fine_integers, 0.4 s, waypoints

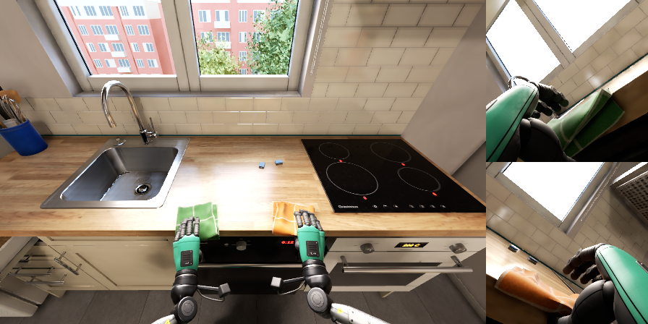R 433 -183 176, 82 -4 -57, 57 -4 82, 61, tips 15 9 124, 21 84 125, 4 85 126, -13 85 122, -27 87 110. L 422 159 141, 81 11 -58, -57 -7 -82, 83, tips 15 3 124, 21 -96 125, 4 -96 125, -12 -97 122, -27 -95 107. Base. Head 0 39. Camera 88 0 733, 77 0 -63, 0 -100 0
43294,-18285,17589,16905,15802,8387,6079,1482,860,12436,2121,8422,12517,443,8457,12561,-1273,8492,12150,-2713,8687,10958,42165,15929,14060,-17281,15217,-7779,8346,1490,264,12445,2063,-9596,12534,425,-9567,12522,-1222,-9663,12202,-2677,-9463,10710,0,0,0,6,6797

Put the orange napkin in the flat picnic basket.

43294,-18284,17589,16904,15802,8388,6024,1488,891,12511,2133,8413,12546,399,8422,12556,-1268,8522,12132,-2798,8624,10943,43255,15899,14101,-17286,15221,-7788,8352,1498,254,12448,2058,-9616,12531,431,-9588,12522,-1217,-9684,12200,-2722,-9654,10621,2,-12,0,31,6812
